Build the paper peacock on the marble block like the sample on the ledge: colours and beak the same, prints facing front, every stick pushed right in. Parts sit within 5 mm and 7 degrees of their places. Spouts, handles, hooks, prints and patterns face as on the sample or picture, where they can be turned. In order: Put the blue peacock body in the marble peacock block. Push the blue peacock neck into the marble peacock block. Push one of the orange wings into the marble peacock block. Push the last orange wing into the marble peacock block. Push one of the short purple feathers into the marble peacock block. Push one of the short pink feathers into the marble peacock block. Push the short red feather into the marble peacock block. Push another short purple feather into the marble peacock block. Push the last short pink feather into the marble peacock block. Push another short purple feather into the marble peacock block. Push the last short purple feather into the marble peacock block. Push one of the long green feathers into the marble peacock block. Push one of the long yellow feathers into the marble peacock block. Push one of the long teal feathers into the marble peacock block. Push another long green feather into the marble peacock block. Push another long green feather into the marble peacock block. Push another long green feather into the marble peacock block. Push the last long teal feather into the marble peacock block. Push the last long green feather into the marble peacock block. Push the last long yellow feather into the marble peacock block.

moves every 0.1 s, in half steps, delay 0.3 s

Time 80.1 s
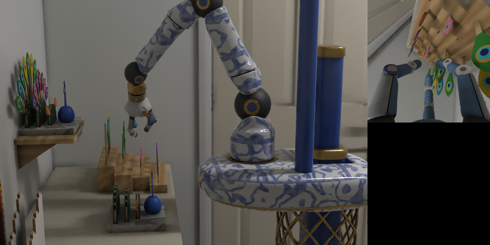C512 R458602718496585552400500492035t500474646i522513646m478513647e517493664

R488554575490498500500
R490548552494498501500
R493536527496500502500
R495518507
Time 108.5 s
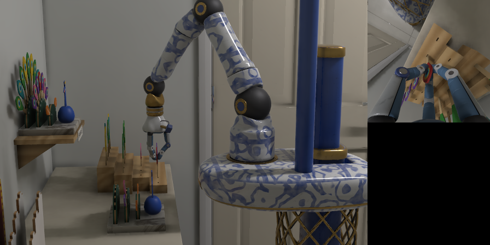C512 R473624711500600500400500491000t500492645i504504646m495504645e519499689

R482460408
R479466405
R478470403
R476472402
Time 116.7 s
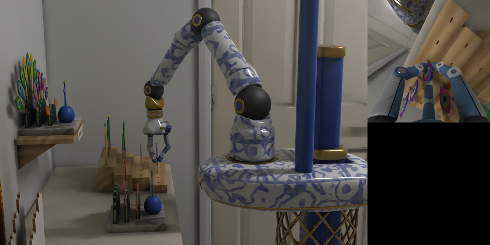C512 R472631727501599490400500491006t500489647i509505647m491505647e518508704

R502482501t500531478i468480468m535480467
R500466500t500532475i465479461m536479461
R499456494t500531476i465479462m535479462
R499452484m535479463
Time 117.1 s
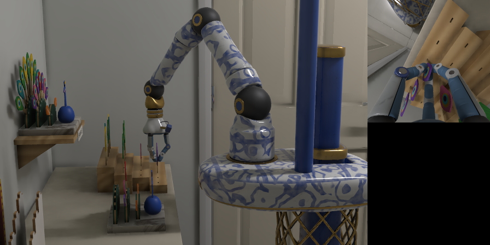C512 R472630727501599490400500491000t500490646i505504646m494504646e518508704

R501452457502500501500t500530477
R502454428504500501500
R503458406506502499500
R504464397504502501500
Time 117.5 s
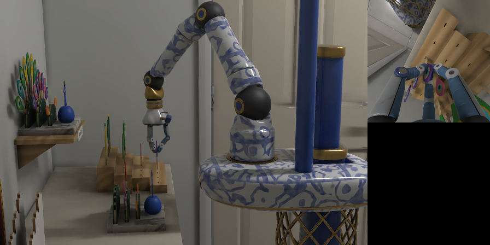C512 R472621724501599490400500491000t500491645i505504645m495504645e521504699

R506470394504500501500
R509474394507500500500
R509476391507500500500
R507476390507500500500
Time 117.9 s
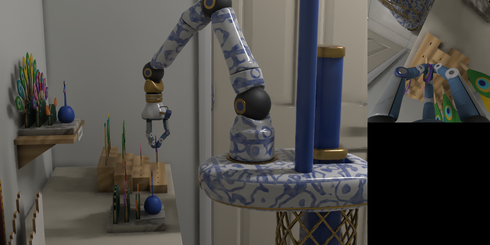C512 R473612704500600495400499492000t500491645i505504645m495504645e526494684

R504478390507500500500
R501478391507500500500
R500480390507500500500
R497482390506500502500
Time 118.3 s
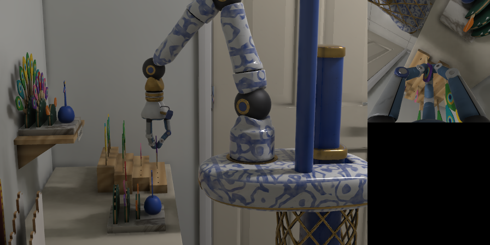C512 R475607680499600501400499492000t500491645i505504645m495504645e532488669

R491484391509498501500
R485486389509498501500
R480490390509500501500
R472494394509500501500
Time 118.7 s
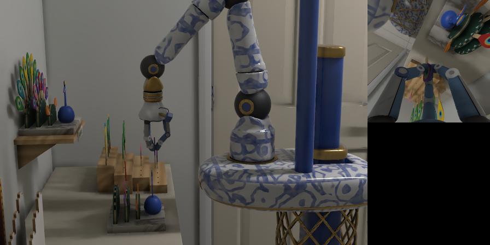C512 R474602656498600508400498492000t500491645i505504645m495504645e537486659

R461498396509500501500e423522492
R450504401508500503500
R443514421508500503500
R444522441506500502500
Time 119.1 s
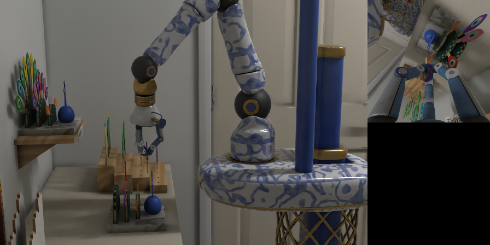C512 R469600633497599516400498491000t500491645i505504645m495504645e529488656

R460524469
R481522492500500503500
R493512503
hold
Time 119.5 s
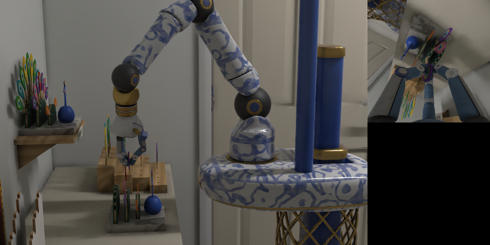C512 R458604617497598521400498491000t500491645i505504645m495504645e510496651

hold
hold
hold
hold
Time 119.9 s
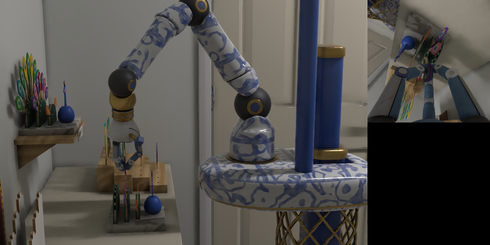C512 R456606617495598521400497491000t500491645i505504645m495504645e507498650

R500508500
R500516500501502498500
R500520503
R499520504
R500518507
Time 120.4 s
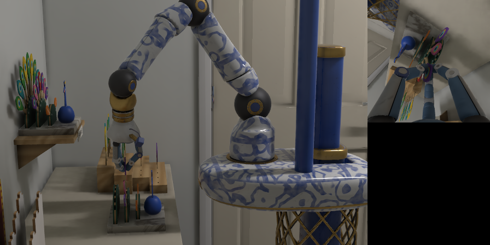C512 R456607617496598521400497492000t500491645i505504645m495504645e507498650

R498516506
R498516506
R500520507
R500520507
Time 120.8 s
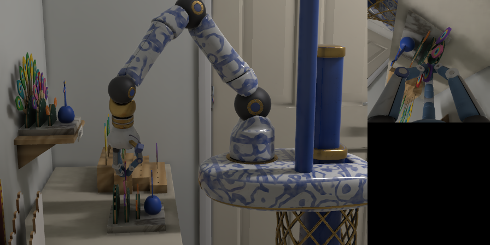C512 R456611618496598522400498492000t500491645i505504645m495504645e504500649

R500520507
R500518507
R498516506
R499512504
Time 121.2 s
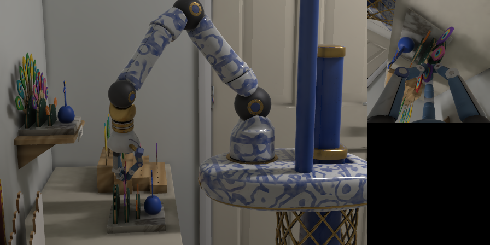C512 R456615619496598522400498492000t500491645i505504645m495504645e503501649

Rt500530478i466479463
hold
hold
R499504502t500516490i480488484m520488484
R499500502t500500499i499500500m501500500
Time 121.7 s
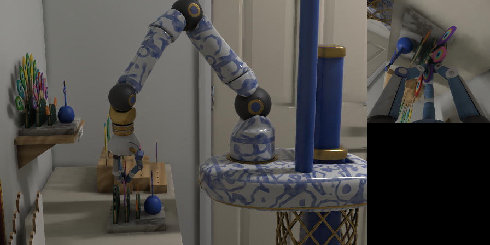C512 R456616619496598522400498492000t500492645i505504645m495504645e502502649

R497498500t500499500i501500500m499500500
R497494498t500499500i501501500m499501500
R499478492t500499499i501501499m499501499
R501462488t500499499i501501499m499501499
R503454490t500492500i508504500m491504500
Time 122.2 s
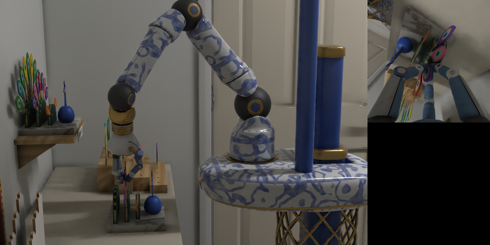C512 R456616619496598522400498492003t500489646i507505646m494505646e502502649

R504454498t500483501i513507501m486507501
R507456525t500487501i513506501
R509458556501500498500t500494501
R513462582m496502500
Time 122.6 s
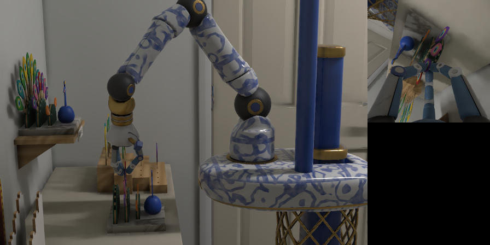C512 R456608617496598522400498492012t500484646i511507646m490507645e505499649

R514470598t500501500i502501500
R512482604503500500500m499500500
R510492607e536486528
R507498608504500498500
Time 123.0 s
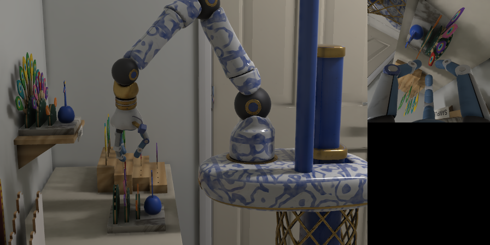C512 R458599631496598522400498492034t500474647i521512646m479513646e515494654

R505504607
R504510606506500499500
R504516606
R501518606
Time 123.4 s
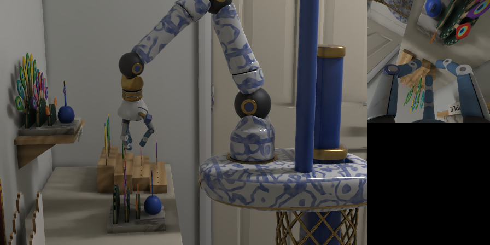C512 R460598654497597523400499492034t500475646i522512646m478513646e524490660

R498520606504500501500
R495524604506500499500
R493524603
R492524605504500501500
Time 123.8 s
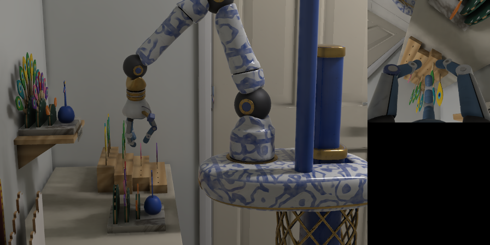C512 R460601678497597525400499492034t500475646i522512646m478513646e526489665

R492524605504500501500
R490524603504500501500e480522549
R488522604504500501500
R487518601
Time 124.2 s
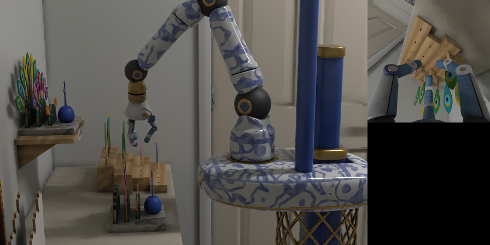C512 R459607701498596528400500491035t500475646i522512646m478513646e522492672

R487512594
R491508572
R494504547
R497502522
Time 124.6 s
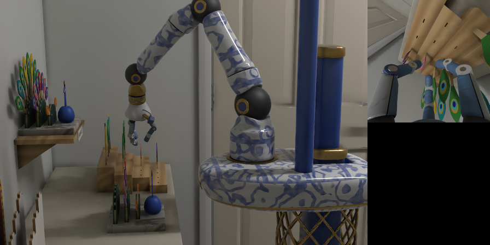C512 R457611723498596529400500492035t500475646i522512646m478513646e517497683

hold
R500500500503500500500
hold
hold
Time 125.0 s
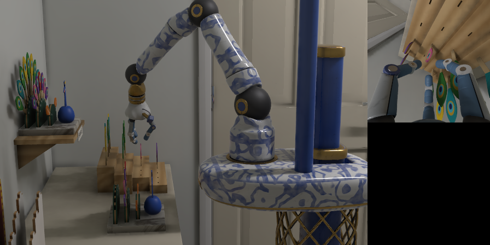C512 R456612732498595530400500492035t500475646i522512646m478513646e516501689

R498512499t500502500i498499500m502499500
R500524497t500505500i496498500m504498500
R500534497
R500538500t500505500i496498500m504498500
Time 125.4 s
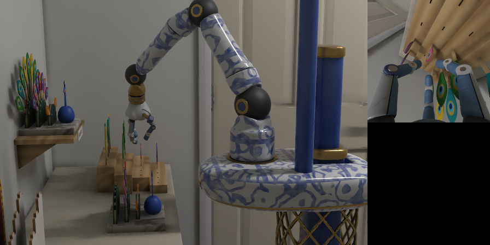C512 R456612732498595531400500492034t500475646i522512646m478513646e515501689

R502540501t500505500i496498500m504498500
R500536500t500505500i496498500m504498500
R501528498t500505500i496498500m504497500
R502518501t500505500i496497500m504497500
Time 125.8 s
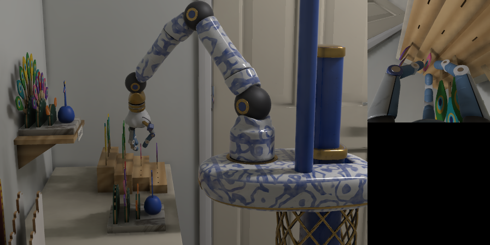C512 R456620732498595531400501492025t500480646i518510647m482510646e512503690

R503510500t500505500i496497500m504497500
Rt500505500i496497500m504498500
Rt500505500i495498500m504498500
Rt500501500i495498500m504498500
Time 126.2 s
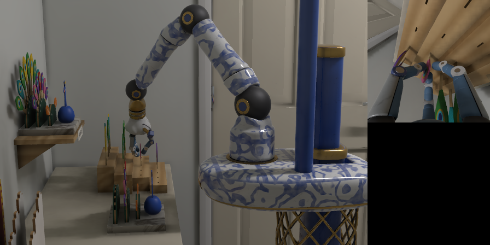C512 R456626732498595531400501492014t500486646i514508647m487508647e508506691

R502500501t500499500i495497500m504497500
R502498501i495496500m503498500
R500484500t500502499i498498499m501499499
R501468498t500516492i485491489m515491489
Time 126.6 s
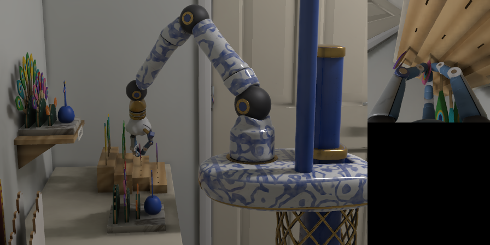C512 R456626732498595531400500492006t500489647i509506647m491506647e508506691

R501458496t500528482i472483474m529483474
R502454487497500500500t500534475i465479462m536479462
R504452463493500500500t500532476i466479462e537474489
R508452437486500500500t500531477i466479463m534479464
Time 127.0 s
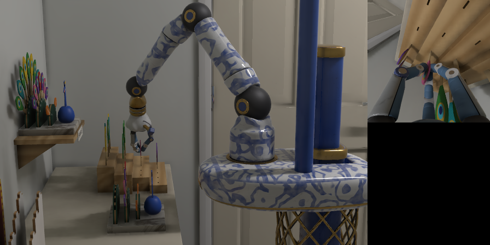C512 R457621732498595531400500492000t500490646i505504646m494504646e510504690

R507456417481500499500t500530477
R504464405480500498500
R500472400480500498500
R500478397477502498500
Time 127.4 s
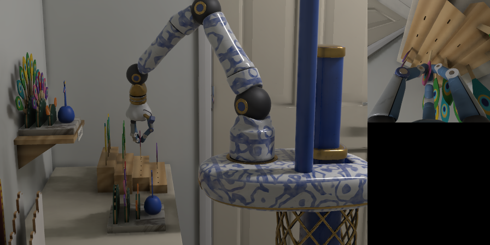C512 R458611722497597524400499492000t500492646i504504645m495504645e518499687

R498484396474502499500
R495490396474500499500
R494496395472500498500
R491500395472500498500
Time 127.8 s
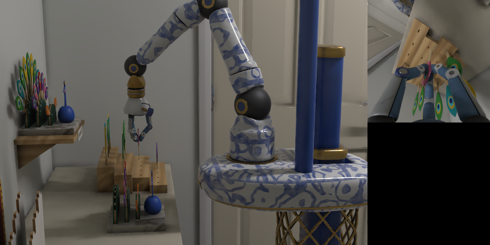C512 R458605699498600509400499492000t500492646i504504645m495504645e522494681

R490508397470500498500
R488516399468500497500e478516524
R487526408468500500500e471522534
R489532419470500501500
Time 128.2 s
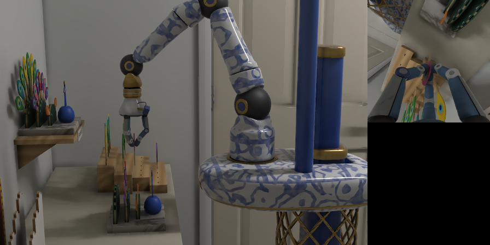C512 R456605676500600490400499492000t500492646i504504645m495504645e522494679

R493528441478500499500
R495522465487500498500
R499514484
R501506496497502500500
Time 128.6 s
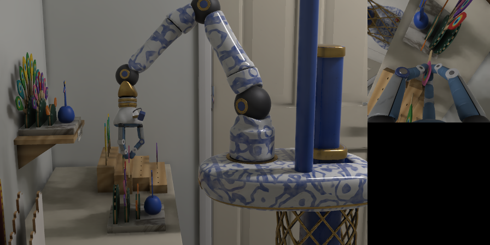C512 R454610657501595470400498492000t500492646i504504645m495504645e517497684

hold
hold
R497506493
R498514486
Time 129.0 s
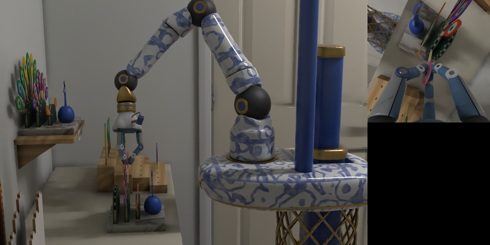C512 R454612654501594466400498493000t500492646i504504645m495504645e514500686

R499518484500498500500
R499516484
R499516487
R501516488
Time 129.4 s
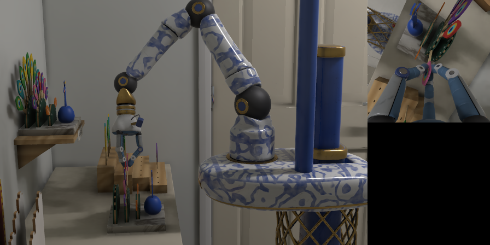C512 R454614652501594466400499493000t500492646i504504645m495504645e512501686

R500518486
R502518484
R502518484
R500516486
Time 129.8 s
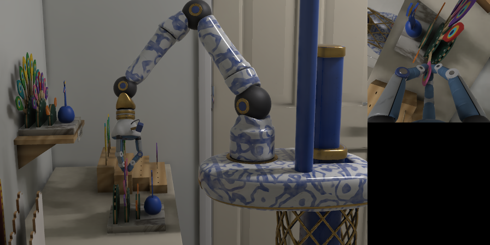C512 R454617650501594466400498493000t500492645i504504645m495504645e510502686

R500512490
hold
hold
R498502499t500526481i470481469m530481470
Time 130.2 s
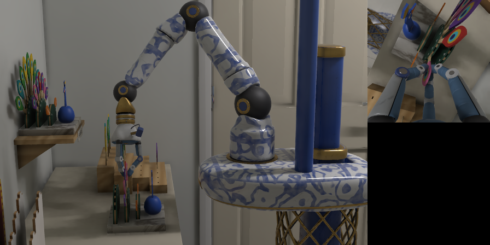C512 R454620647501594466400498492000t500492645i504504645m495504645e508503685

R499500502t500510492i486490486m514490487
R497498500t500490500i509503499m492503500
R495494504t500483501i517509501m483508502
R497480515t500482502
R499466529t500488502i512507503
R502452546t500497501m495503501
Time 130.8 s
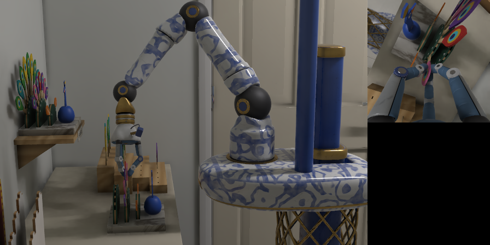C512 R453620647501594466400499492000t500489645i506504644m494504644e508504685

R505444562t500501500
R515452579502500501500
R522466594504500501500i501500500
R525482599510500500500
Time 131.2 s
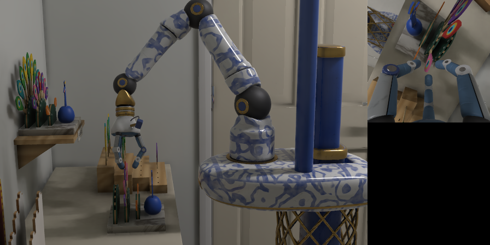C512 R453613653501594466400498492035t500473647i521512646m479512647e513501686

R526494602513500499500
R528504603517500500500e521498512
R525512603520500499500e516500512
R523516602523500499500e509502509
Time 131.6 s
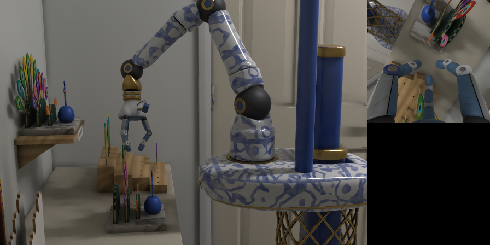C512 R457605673500595470400498493035t500474647i522513647m478512647e522497688

R522518601524500500500e504502508
R519520602526500501500e500504510
R516522602526500501500
R516524602526500501500
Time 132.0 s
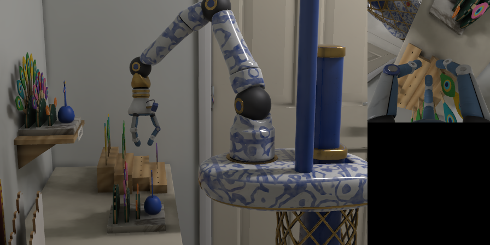C512 R463608695500598482400499492035t500474647i522513647m478512647e526497690

R516524602526498501500
R513520600523498502500
R510518593520500499500
R507516569514500500500
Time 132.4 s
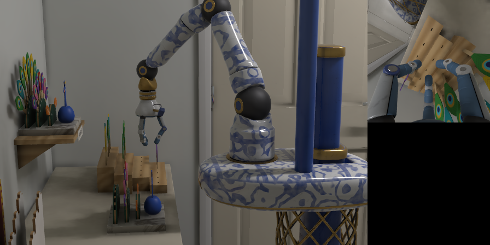C512 R467612718499600500400499492035t500474647i522513647m478512647e526498693

R505512545509500501500
R501504523
R500500507503500500500
hold
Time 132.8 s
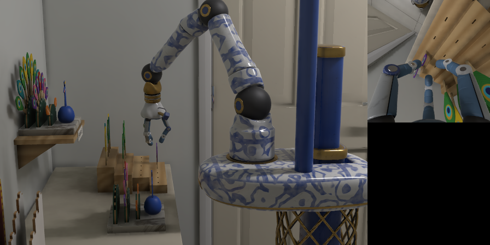C512 R470616738499599513400500491035t500474647i522513647m478512647e524501698

R500500497
R500504497t500503500i498499500m502499500
R501514498t500505500i496498500m504498500
R500524500t500505500
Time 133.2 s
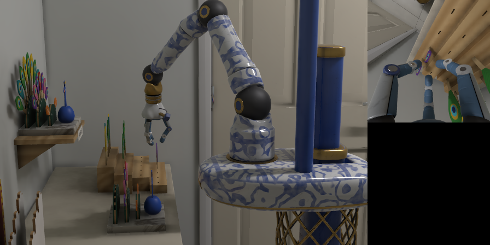C512 R470617741499599515400500491035t500474647i522513647m478512647e524502699

R500534500t500505500i496498500m504498500
R501540498t500505500i496497500m504498500
R503540500t500505500i496497500m504498500
R502538501t500505500i496497500m505497500
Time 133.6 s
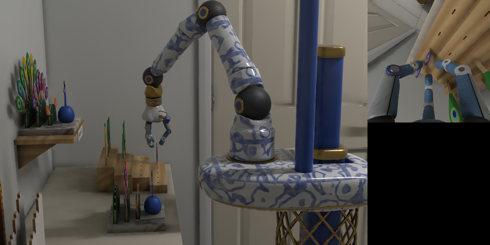C512 R470620741499599515400500492028t500478647i519511647m481511647e522503699

R501530498t500505500i495498500m505497500
R501520498t500505500i495498500m505497500
Rt500505500i495498500m505497500
R502502501t500505500i495497500m505497500
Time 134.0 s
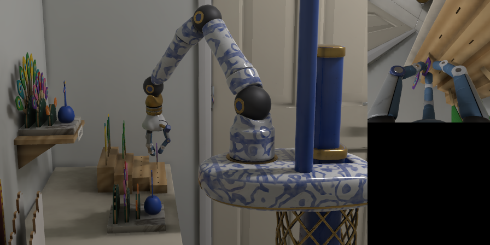C512 R471628741499599515400500491018t500484647i515508647m485509647e519507702

R502500501t500501500i495497500m505497500
Rt500499499i495497499m501499499
Rt500499499i495496499
R500496500t500510496i492495495m509494495
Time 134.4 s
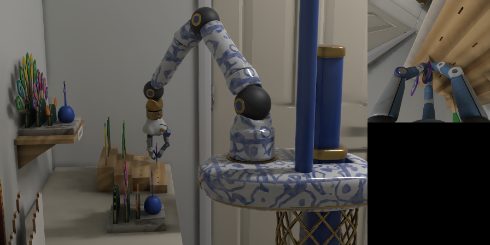C512 R471631741499599515400500491007t500489647i510506647m490506647e517508703

R500482500t500523488i478487483m525485482
R501466498t500533478i468480467m536479466e520484492
R501454496t500533475i465479461m537478461e526478487
R501444488
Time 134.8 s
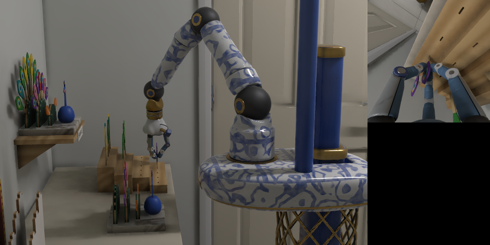C512 R471631741499599515400500491003t500488647i506504647m492505646e518508703

R497434466
R494430439497500500500t500531476
R492438421494500501500
R490448410491500499500
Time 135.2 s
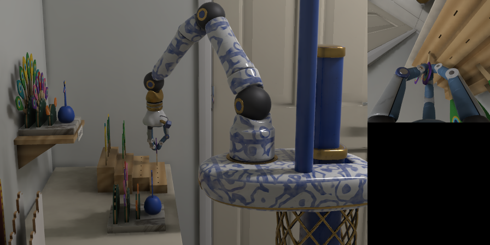C512 R471621740499599516400500491000t500492646i505504646m495504646e522503699

R488454403491500499500
R487460400490500500500
R488464399488500499500
R487466398487500498500
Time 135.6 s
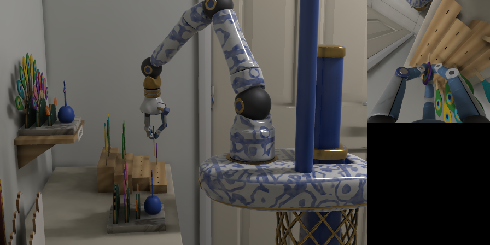C512 R470608724498599513400500491000t500492646i505504646m495504646e528495687

R484470398486502500500
R484472398486502500500
R482472397486500500500
R480472397486500500500
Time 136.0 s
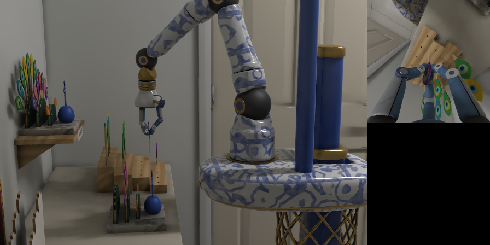C512 R467599702499600506400499491000t500492646i505504646m495504646e531490677

R478472399484500498500e500498490
R477474398484500498500
R473480400484500501500
R471490403486500500500
